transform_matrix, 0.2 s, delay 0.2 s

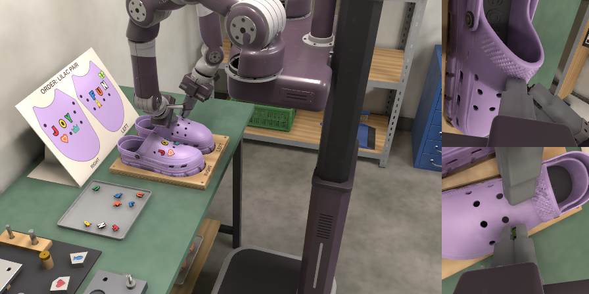R 356 -89 120, 38 23 -90, 92 -16 35, 4. L 378 -39 121, 2 -71 -71, 2 -70 71, 0. Base. Camera -174 1099 903, 26 -77 -58, -95 -31 -1
right matrix: 0.058 0.923 0.380 0.356 0.960 -0.156 0.232 -0.089 0.273 0.351 -0.896 0.120; gripper: 0.004
left matrix: 0.999 0.021 0.024 0.378 0.032 -0.705 -0.709 -0.039 0.002 0.709 -0.705 0.121; gripper: 0.000
base: 0.000 0.000 0.000

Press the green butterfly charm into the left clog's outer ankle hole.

right matrix: 0.038 0.945 0.326 0.369 0.907 -0.169 0.386 -0.095 0.420 0.281 -0.863 0.114; gripper: 0.007
left matrix: 0.999 0.027 0.022 0.380 0.035 -0.711 -0.702 -0.041 -0.003 0.703 -0.711 0.116
